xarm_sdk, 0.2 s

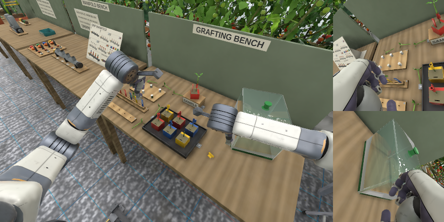R 537 -144 164, -5 -27 -96, 88 -47 9, 16, tips 17 25 106, 17 69 108, 6 43 74, -10 40 66, -22 39 59. L 606 257 253, 7 4 -100, -98 -16 -8, 20, tips 17 -23 106, 17 -71 108, 6 -44 74, -10 -40 66, -21 -39 60. Base. Head 15 45. Camera 129 21 666, 68 18 -71, 26 -97 0
right.set_servo_cartesian([537.5, -144.3, 164.1, 174.8, 15.2, 60.3])
right.set_gripper_position(140)
right.move_thumb(16.9, 25.3, 106.5)
right.move_index(17.2, 68.8, 107.9)
right.move_middle(5.8, 43.4, 73.9)
right.move_ring(-9.8, 40.0, 66.1)
right.move_little(-21.5, 39.0, 59.4)
left.set_servo_cartesian([606.4, 257.3, 253.3, -175.6, 1.5, -80.7])
left.set_gripper_position(175)
left.move_thumb(17.0, -22.9, 106.5)
left.move_index(16.7, -71.3, 107.7)
left.move_middle(5.8, -44.0, 74.0)
left.move_ring(-9.6, -40.4, 65.7)
left.move_little(-20.9, -38.7, 60.0)
base.move(0.0, 0.0, 0.0)
head.move(14.8, 44.9)

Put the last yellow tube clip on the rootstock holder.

right.set_servo_cartesian([535.6, -110.5, 105.2, 178.2, 17.6, 60.8])
right.set_gripper_position(144)
right.move_thumb(17.0, 24.8, 106.8)
right.move_index(17.1, 68.2, 108.2)
right.move_middle(5.8, 43.5, 74.1)
right.move_little(-21.3, 39.0, 59.5)
left.set_servo_cartesian([591.5, 316.8, 290.5, -169.1, 1.7, -73.0])
left.set_gripper_position(176)
left.move_thumb(16.2, -22.8, 106.2)
left.move_index(16.5, -71.7, 107.4)
left.move_middle(5.8, -44.0, 74.1)
left.move_ring(-9.6, -40.2, 64.9)
left.move_little(-20.7, -38.7, 60.0)
